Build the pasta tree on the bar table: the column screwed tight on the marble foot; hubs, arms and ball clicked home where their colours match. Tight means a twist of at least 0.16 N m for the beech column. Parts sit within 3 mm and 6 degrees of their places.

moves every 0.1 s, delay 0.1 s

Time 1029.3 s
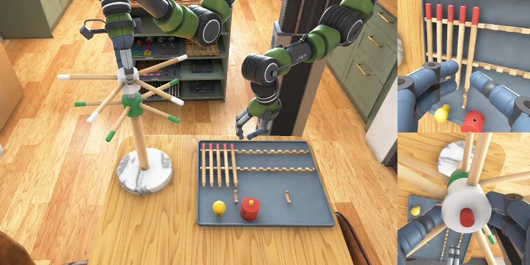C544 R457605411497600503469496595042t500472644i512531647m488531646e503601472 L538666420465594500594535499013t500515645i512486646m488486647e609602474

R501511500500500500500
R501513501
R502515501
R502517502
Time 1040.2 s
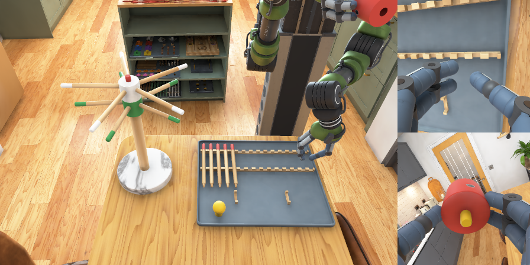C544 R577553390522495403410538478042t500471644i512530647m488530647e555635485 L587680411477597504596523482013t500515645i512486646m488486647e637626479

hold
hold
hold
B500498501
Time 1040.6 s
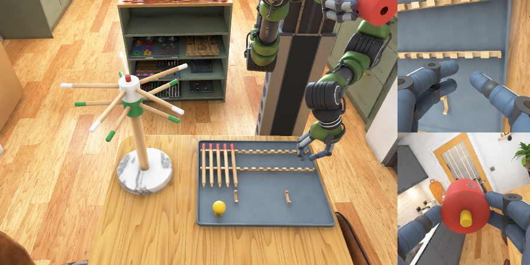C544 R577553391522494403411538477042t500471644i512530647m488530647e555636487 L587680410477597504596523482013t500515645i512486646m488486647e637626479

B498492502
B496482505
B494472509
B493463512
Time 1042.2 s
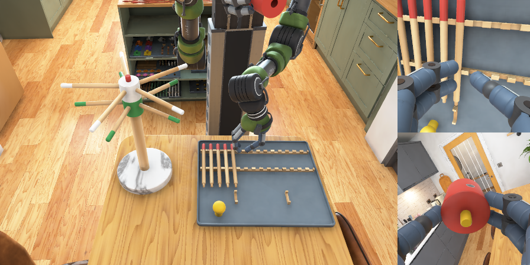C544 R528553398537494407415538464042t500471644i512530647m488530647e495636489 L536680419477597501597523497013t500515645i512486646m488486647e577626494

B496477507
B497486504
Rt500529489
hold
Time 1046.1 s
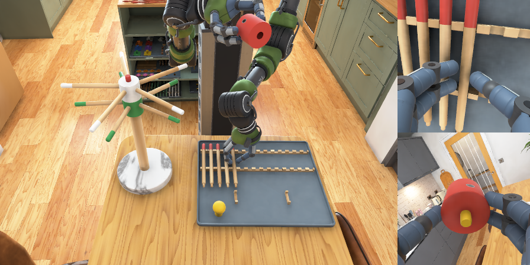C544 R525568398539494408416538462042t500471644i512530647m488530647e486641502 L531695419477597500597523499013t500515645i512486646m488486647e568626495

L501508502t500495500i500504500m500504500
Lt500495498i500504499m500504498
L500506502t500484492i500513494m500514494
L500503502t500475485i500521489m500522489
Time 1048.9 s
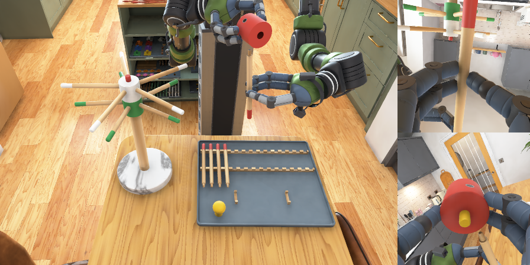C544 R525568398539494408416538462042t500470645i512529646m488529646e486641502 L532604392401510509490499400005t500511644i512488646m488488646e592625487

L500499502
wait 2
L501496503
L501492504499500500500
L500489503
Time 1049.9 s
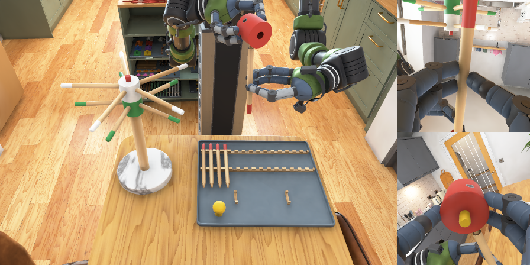C544 R525568398539494408416538462042t500470645i512529646m488529646e486641502 L531600393401510509491498400005t500511644i512488646m488488646e592625487

R501506501 L499486502
R501506502 L499489502
R501507501 L499489502
R502507501
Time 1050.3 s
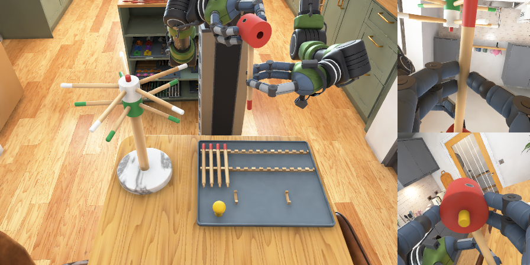C544 R525568398539493408416538462042t500469645i512529646m488528646e486641503 L531597393401510509491499400005t500511644i512488646m488489646e592624486

Lt500481488i500515492m500517491
Lt500489494i500510496m500511496
L500501501t500488493m500512495
R501495503 L500505501t500509507i500496504m500491504
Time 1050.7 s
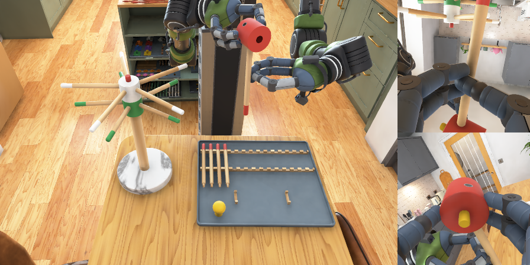C544 R525570397539494408416538462042t500470645i512529646m488529646e486641503 L531594393401509509490498400000t500499638i512497642m488497642e592624485

R500491503 L501509501t500508507i500497504
R500489503 L500511501t500506506i500499503
R501491503 L500509501i500500501m500498501
L499506502t500495497i500508496m500510497
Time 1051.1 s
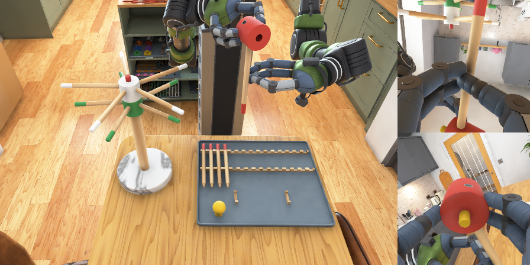C544 R525569397539494408415537462042t500470645i512529646m488529646e486641502 L531596393401509509491498400000t500502642i512494646m488489646e592624486

L499504502t500484490i500517491m500520492
Lt500479485i500522488m500523489
Lt500481487i500520489m500519490
R501498502 Lt500486491i500516492m500514493
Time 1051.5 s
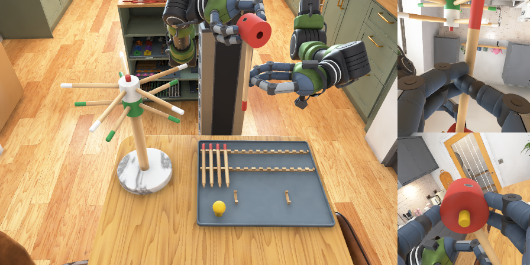C544 R525568397539494408415537462042t500470645i512529646m488529646e486641501 L531597393401509509490498400000t500498640i512497645m488496644e592625486

R500499502500500500500 L500499502t500488493i500513493m500512494
Lt500500499i500503498m500503498
Lt500514503i500491501m500492501
Lt500519505i500486502m500487502
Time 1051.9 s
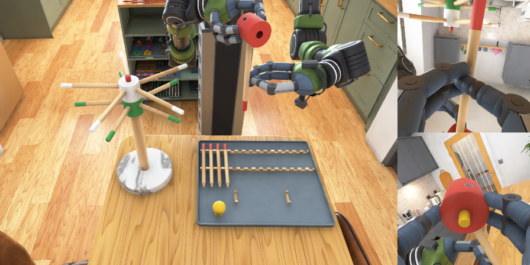C544 R525568397539494408415537462042t500470645i512529646m488529646e486641501 L531597393401509509491498400000t500500641i512497645m488495644e592625486

Li500487502
L500500501t500515505
R502499502 Lt500513504m500497501
Rt500530489i500475492m500474491 Lt500513503
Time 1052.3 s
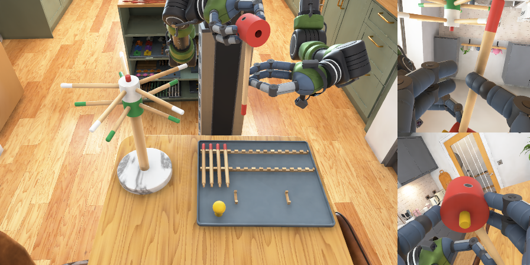C544 R525568397538494408415536462042t500470645i512529645m488530646e486641501 L531597393401509509491498400011t500512644i512484647m488484646e592625486

Lt500512503
L500499501t500511503
L503499501
L507499501
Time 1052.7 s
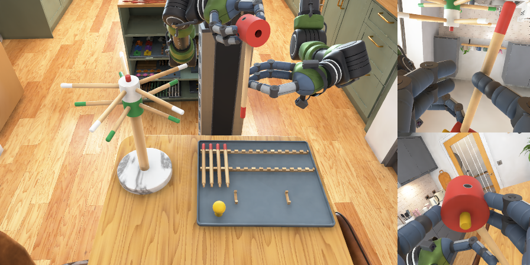C544 R525568397538493408415536462042t500470645i512529645m488530646e486640501 L532597393401509509491498400018t500518645i512483647m488483647e592625486

L511499500t500508502
L514500500
R501499503500499501500 L516507501504500496500t500499500i500501500m500502500
R500499502498500505500 L518519503510500491500t500488496i500506498m500506498
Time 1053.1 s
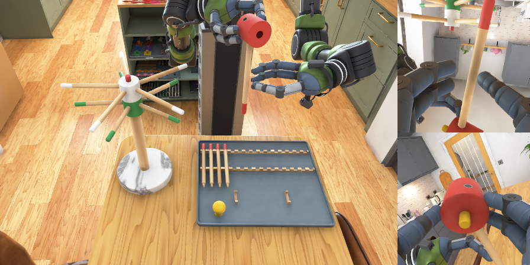C544 R525568397539494408415537462042t500470645i512529645m488529646e486641501 L535597393401509509491498400024t500525647i512483647m488483647e593625486

R500499502495501513500 L516537507519499483500t500480492i500511496m500511496
R500499501491502522500 L510555511529496475500t500497499i500501500m500501500
R500499502487502530500 L503569516537493469500t500496499i500503499m500504499
R499499501484502536500 L494575519541489466500t500506503i500495502m500495502
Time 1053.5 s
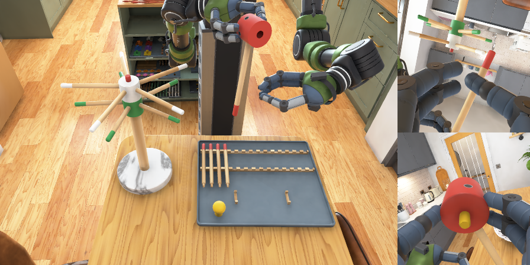C544 R525568397539494408410520461042t500470645i512529645m488529646e486640499 L540611395404526512494522403005t500512643i512489645m488489645e595624486

R498499502483502539500 L488577522542485465500
R498499501483503540500 L484577523542480466500t500504502
R499499502483503540500 L482577525539475466500
R500500502484503538500 L481577526536470466500
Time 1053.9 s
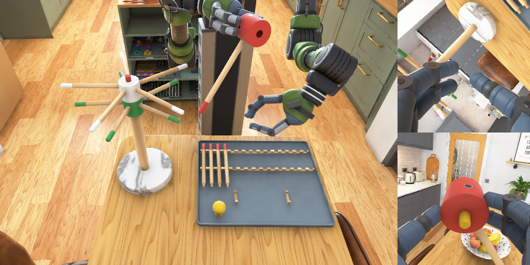C544 R525568397539493408411472465042t500470645i512529645m488529646e486638493 L536637402417554516526562426012t500515645i512486646m488486646e588625487

R501499502486502534500 L480577528530467465500
R501499502490502526500 L480577529524465463500
R501499502493501517500 L480576530517466462500
R500499502497501509500 L480573530510467461500
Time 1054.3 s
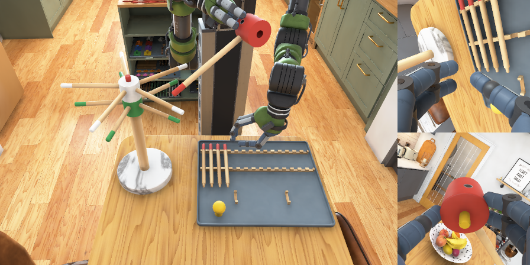C544 R525568397539493408427437474042t500470645i512529645m488529646e487635488 L530664410439578512572561467013t500516645i512486646m488486646e579626490

L483564527504472464500
L487549522500480470500
L493532516498487480500
L497516509498494489500
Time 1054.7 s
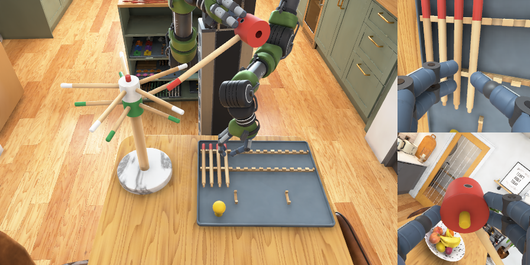C544 R524568398539494408430433475042t500470645i512529645m488529646e488635487 L525685418471596503596529496013t500516645i512486646m488486646e567625493

hold
hold
hold
hold
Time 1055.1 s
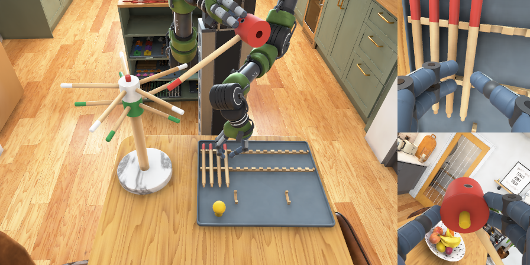C544 R525568397539494408430433475042t500470645i512529645m488529646e488635487 L525687419478597500597522499013t500516645i512486646m488486646e564624494

L500507501
L500514501
L501521501
L501522501
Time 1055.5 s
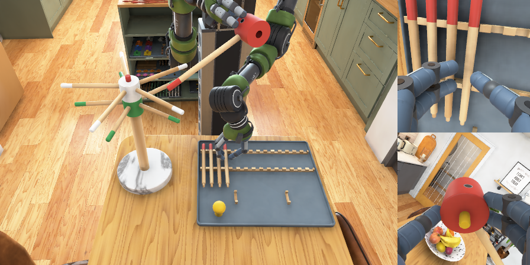C544 R524568397539494408430433475042t500470645i512529645m488529646e488635487 L524690419478597500597522499013t500516645i512486646m488486646e564624494

L501520501
L501515501t500496500i500503500m500504500
L501510502t500495500i500504500
L500508502t500501500i500500501m500498501
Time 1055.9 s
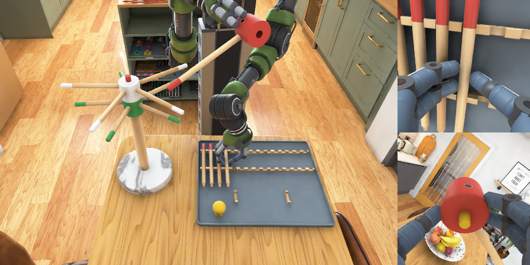C544 R525568398539494408430433475042t500470645i512529645m488529646e488635487 L525696419477597500597523499009t500514645i512488646m488488646e564623493

R500500501499500500500t500531488i500476493 Lt500491496i500507497m500507497
R500500500 L500506502t500481490i500516493m500516493
L500503502t500473484i500522489m500523489
L500498502t500474485m500522489
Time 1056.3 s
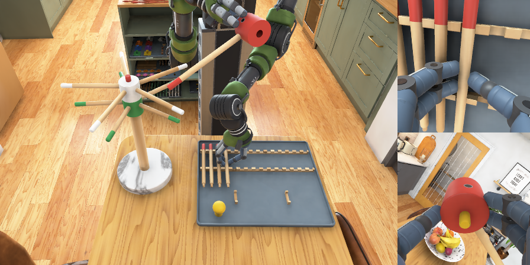C544 R525568398539493408430433476042t500470645i512529646m488529646e488635487 L525697419477597500597523499006t500512644i512489645m488489645e564623492

L500489502
L500477501501500502500t500475486
L501462497502504508500
L503451492504508515500
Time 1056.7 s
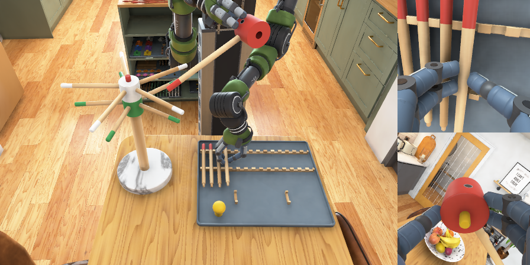C544 R524568397539493408430433476042t500470645i512529646m488529646e488635487 L524693419476597501597524499005t500511643i512489645m488489645e564624493

L506443485504516526500
L507439478502523534500
L509436475496529540500
L510435474490532542500
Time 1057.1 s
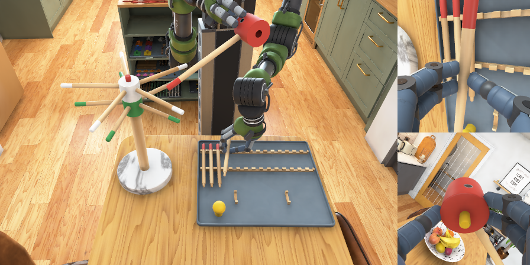C544 R524568398539493408430433476042t500470645i512529646m488529646e488635487 L525674414450586511584551483005t500511643i512489645m488489645e570624491

L510434476482532541500
L510434477475531539500
L510433479468528537500
L511433479463525535500
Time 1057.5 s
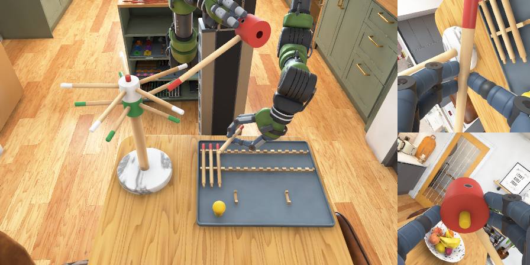C544 R525568397539493408430433476042t500470645i512529646m488529646e488635487 L527652405422559521542573446005t500511643i512489645m488489645e580624487

L511432480459521533500
L511432480457517532500
L511430480455512530500
L511430481455507528500t500476487i500522489m500522489
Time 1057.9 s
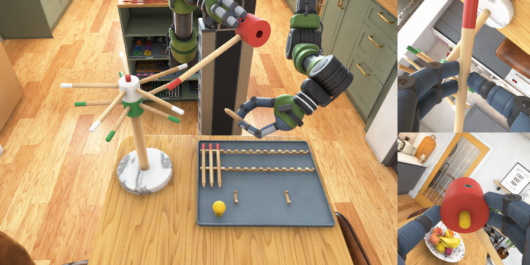C544 R525568398539493408430433476042t500470645i512529646m488529646e488635487 L530630398409537520500548412005t500511643i512489645m488489645e588624486

L509435484460502524500
L507443488468500519500
L504458493480499512500
L501472497489499507500
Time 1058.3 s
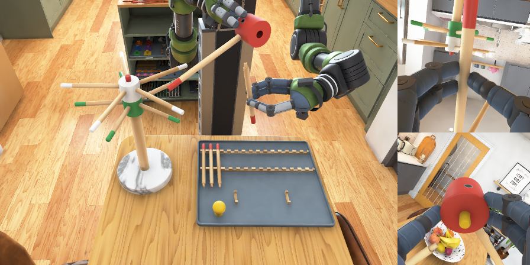C544 R525568398539493408430433476042t500470645i512529646m488529646e488635487 L533608392403520512489504401005t500511643i512489645m488489645e592625486

L500485500
hold
hold
hold
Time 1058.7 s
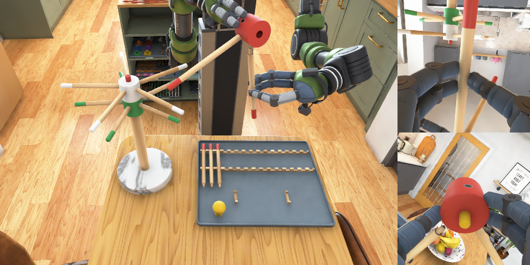C544 R525568397539493408430433476042t500470645i512529646m488529646e488635487 L533603392402516510490498401005t500511643i512489645m488489645e592624485

hold
hold
hold
L499500502
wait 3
L501496502499500501500
L501492502498500501500t500477488i500523488m500523488
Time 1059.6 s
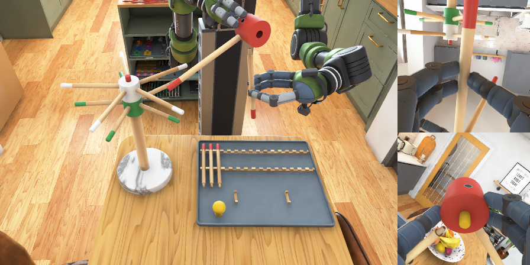C544 R525568397539493408430433476042t500470645i512529646m488529646e488635487 L533603392402516510490498401005t500511643i512489645m488489645e592624486

L500489502
L499487502
L498486502
L498485502
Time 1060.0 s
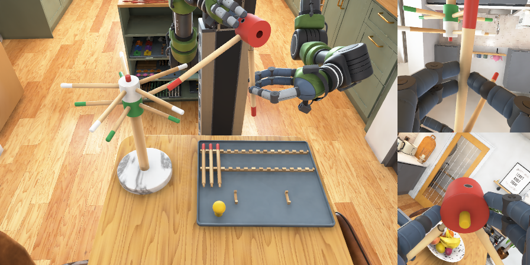C544 R525568398539493408430433476042t500470645i512529646m488529646e488635487 L533601392402515510490496401005t500512643i512489645m488489645e592624485

R501503501 L498485502
R501506501 L498485502
R502507501 L499488502
R502508502 L499489502
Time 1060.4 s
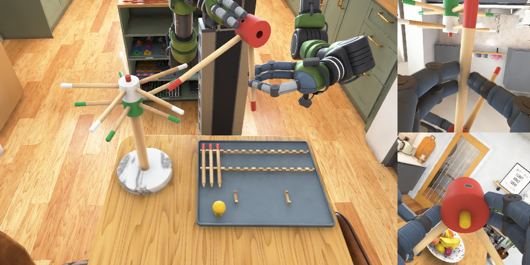C544 R525568397538493408430433476042t500471645i512530646m488530646e488635488 L532597392402516509490496401005t500512643i512489645m488489645e592623484

Rt500528489i500473492m500471490 L499490502
hold
Rt500526491i500471492m500469490 Lt500474485i500520490m500521490
R501506501 L499492502
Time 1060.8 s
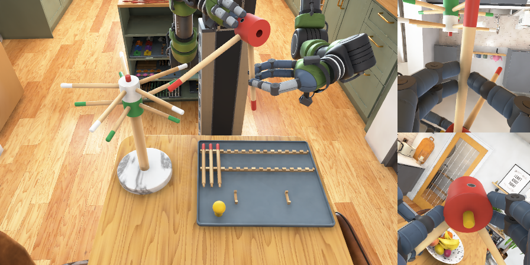C544 R525568398538491408430433477042t500473644i512532646m488533646e488636489 L532596392402516509490497401005t500511643i512489645m488489645e592623484

R500502501 L500497502
R500497501 L500501502
R500496501 L501503502
R500496501 L501504501
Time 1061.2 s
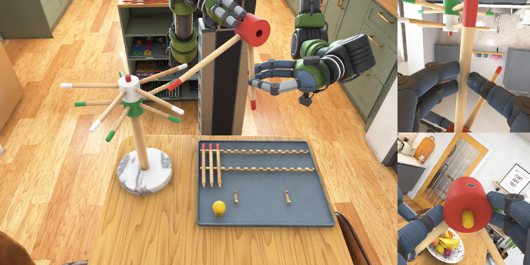C544 R525568398538492408430433476042t500472645i512531646m488532646e488635488 L532596392402515509490496401005t500511643i512489645m488489645e592623484

Rt500528489
L501503502
Rt500531488i500476493m500473491 L501502502500500500500
hold
hold
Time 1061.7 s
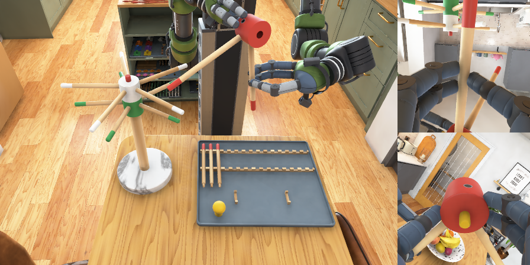C544 R525568397539493408430433476042t500470645i512529646m488529646e488635487 L532597392402515510490496401005t500511643i512489645m488489645e592623484

R500498502 L500501501t500480490i500516493m500516493
R500499502 L500500501t500493497i500506498m500506498
L501500501t500501500i500499500m500499500
L503500502t500502500i500498500m500498500
L507499501
L511499501
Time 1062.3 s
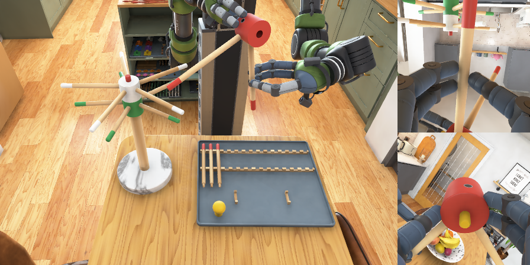C544 R525568397539493408430433476042t500470645i512529646m488530646e488635487 L532596392402515510490496401010t500513644i512486646m488486646e592623484

L514498501
L516500501501500499500t500504502i500498501m500499501
L520509503505499495500t500501501i500501500m500501500
R501500501500500501500 L523521506510498489500t500501502i500500501m500499501
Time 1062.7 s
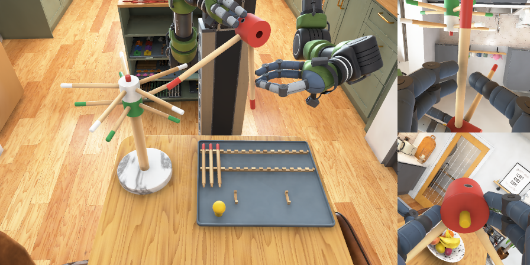C544 R525568398539493408430433476042t500470645i512529646m488530646e488635487 L537597392402516510490497401012t500515644i512485646m488486646e594623484

R500499501498500505500 L522539512518496482500t500498499i500502499m500503499
R501499502495501510500 L518553517526493476500t500500501i500499500m500499500
R500498502491501519500 L508564521532490471500i500499500
R500499502488502528500 L497569523536487469500t500501501i500499501
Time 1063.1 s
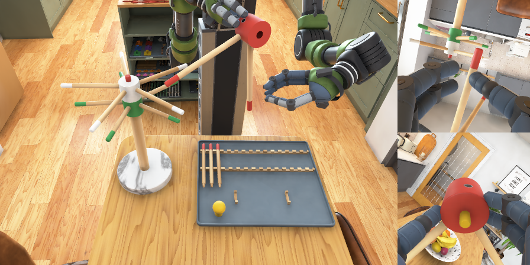C544 R525568397539493408435427478042t500470645i512529646m488530646e488635486 L544610395406533510497519402011t500515645i512486646m488487646e596624485

R499499501485503535500 L487570524537484469500
R500499501484503539500 L479569524537480470500
R500499501483503540500 L474569523535476471500
R500499502483503540500 L471569523533473472500
